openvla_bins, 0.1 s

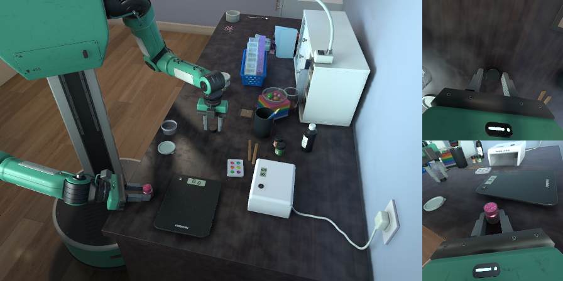R -214 171 1060, 88 11 45, 28 64 -71, 30. L 7 -54 1298, 1 74 67, 98 11 -14, 44. Camera 857, 0 -74 -68

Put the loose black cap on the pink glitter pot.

128 128 128 128 128 128 48 128 128 128 128 128 128 9
